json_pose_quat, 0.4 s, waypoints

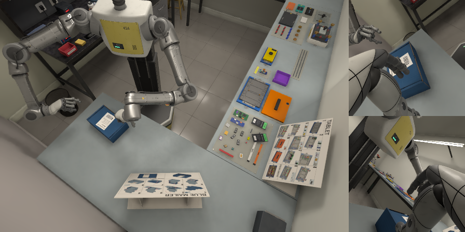R 471 -285 152, -37 60 -71, -37 61 71, 42, tips 12 11 130, 16 91 132, 7 47 80, -11 43 71. L 543 81 170, 2 3 -100, 36 93 3, 80, tips 11 -3 134, 25 -99 136, 7 -100 135, -11 -43 71. Base. Camera 972 430 1092, -48 -7 -87, -15 99 0
{"right": {"position": [0.471, -0.285, 0.152], "rotation": [0.105, 0.249, -0.890, -0.368], "gripper": 0.042, "thumb": [0.012, 0.011, 0.130], "index": [0.016, 0.091, 0.132], "middle": [0.007, 0.047, 0.080], "ring": [-0.011, 0.043, 0.071]}, "left": {"position": [0.543, 0.081, 0.170], "rotation": [0.007, 0.181, 0.983, 0.015], "gripper": 0.080, "thumb": [0.011, -0.003, 0.134], "index": [0.025, -0.099, 0.136], "middle": [0.007, -0.100, 0.135], "ring": [-0.011, -0.043, 0.071]}, "base": [0.000, 0.000, 0.000]}

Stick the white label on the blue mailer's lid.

{"right": {"rotation": [0.105, 0.248, -0.891, -0.366], "thumb": [0.012, 0.011, 0.131], "middle": [0.006, 0.047, 0.079]}, "left": {"position": [0.543, 0.095, 0.174], "rotation": [0.004, 0.190, 0.982, 0.016], "thumb": [0.011, -0.004, 0.134], "middle": [0.007, -0.101, 0.136], "ring": [-0.011, -0.044, 0.071]}}
